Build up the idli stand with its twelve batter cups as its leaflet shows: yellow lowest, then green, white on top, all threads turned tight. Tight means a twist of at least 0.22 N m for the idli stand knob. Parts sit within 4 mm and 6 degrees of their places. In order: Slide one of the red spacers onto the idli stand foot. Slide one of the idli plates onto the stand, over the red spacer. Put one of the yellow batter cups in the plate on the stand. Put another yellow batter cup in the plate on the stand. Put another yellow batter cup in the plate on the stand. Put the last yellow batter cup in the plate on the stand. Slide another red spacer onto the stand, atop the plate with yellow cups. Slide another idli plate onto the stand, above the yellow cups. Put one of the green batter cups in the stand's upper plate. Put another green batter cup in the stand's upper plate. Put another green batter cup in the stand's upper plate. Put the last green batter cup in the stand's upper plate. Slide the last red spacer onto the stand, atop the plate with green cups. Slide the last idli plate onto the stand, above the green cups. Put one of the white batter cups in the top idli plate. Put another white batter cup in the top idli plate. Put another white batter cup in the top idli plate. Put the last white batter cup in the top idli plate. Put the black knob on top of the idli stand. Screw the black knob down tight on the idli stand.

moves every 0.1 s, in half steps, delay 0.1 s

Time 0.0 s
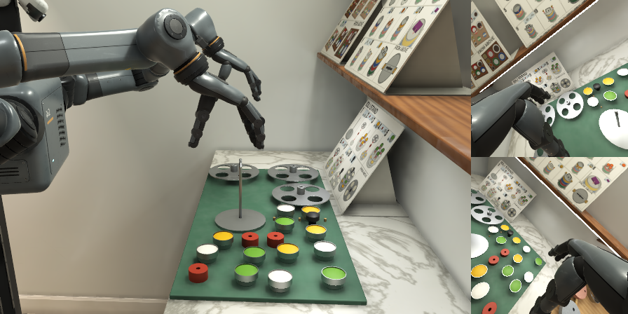C517 R496558456501600500599499516096t517487622i529606624m506607625r482607621e396521402 L502558566500600499401500484096t517513622i529394623m506393625r482393621e423550624

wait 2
Lr501511501
Lr504542495
Lr505562468
Lr503550450
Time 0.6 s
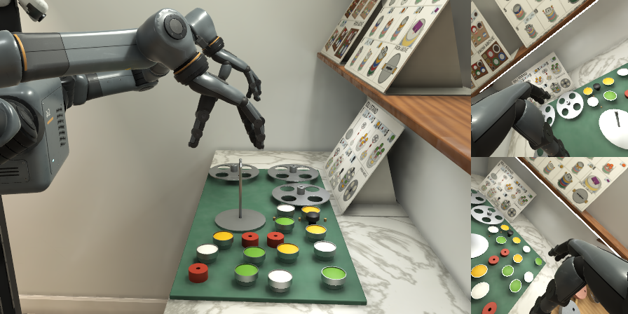C517 R496558456501600500599499516096t517487622i529606624m506607625r482607621e396521402 L502558566500600499401500484096t517513622i529394623m506393625r485424619e423550624

Lr501522458
Lr500504480
Lr500501493
Lr500499495
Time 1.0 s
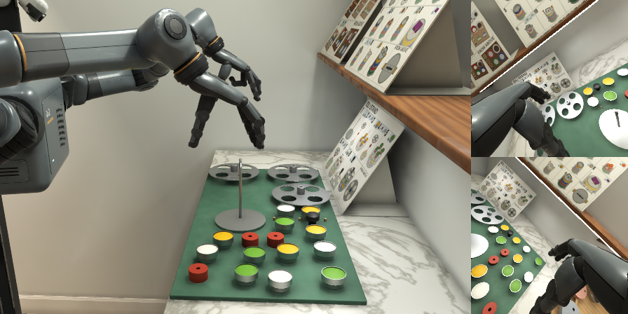C517 R496558456501600500599499516096t517487622i529606624m506607625r482607621e396521402 L502557566500600499401500484096t517513622i529394623m506393625r487460571e423550624

hold
Rr501490501
Rr504458495
Rr505437468
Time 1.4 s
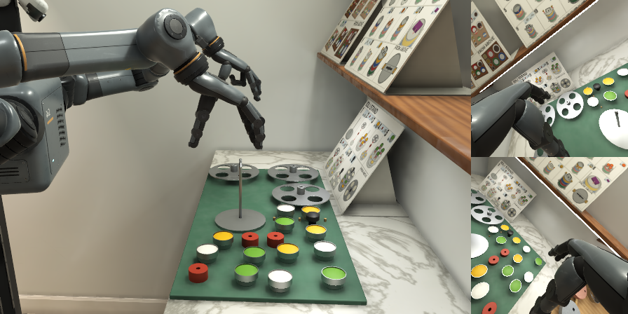C517 R496558456501600500599499516096t517487622i529606624m506607625r483599622e396521402 L502557566500600499401500484096t517513622i529394623m506393625r487459567e423550624

Rr503450449
Rr501479455
hold
Rr500500493
